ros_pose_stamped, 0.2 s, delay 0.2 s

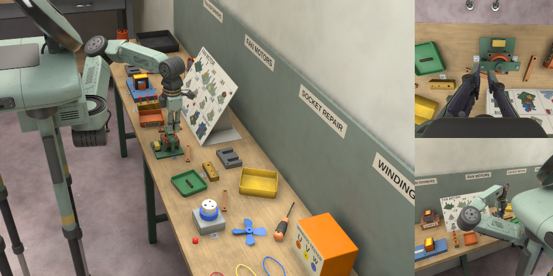R 525 25 131, -1 0 -100, -3 100 0, 14. Base. Camera 186 -1276 1037, 28 76 -58, 95 -32 3
pose: {position: {x: 0.5249, y: 0.0246, z: 0.1314}, orientation: {x: 0.016, y: -1.000, z: -0.002, w: 0.003}}
gripper: {position: 0.0142}
base: {forward: 0.0000, left: 0.0000, turn_left: 0.000}

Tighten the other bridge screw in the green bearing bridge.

pose: {position: {x: 0.5247, y: 0.0166, z: 0.1146}, orientation: {x: 0.440, y: -0.898, z: 0.001, w: 0.001}}
base: {forward: -0.0001, left: -0.0001, turn_left: 0.000}
